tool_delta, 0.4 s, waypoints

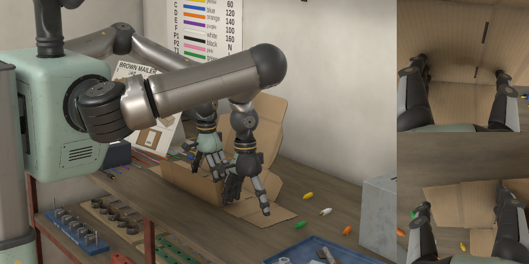R 127 706 1620, 5 100 -6, -59 8 81, 126, tips 0 -76 145, 23 71 148, 0 73 147, -23 72 147. L 26 724 1875, 4 100 2, -59 1 81, 126, tips 0 76 145, 23 -75 146, 0 -74 146, -23 -74 146. Base. Camera 1591, 0 30 96, 100 1 0

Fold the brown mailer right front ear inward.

R499545496500500500500t500501500i500506498m500500500r500502500 L501502512498500500492t500494502i500512505m500500500r500500500 B500500500
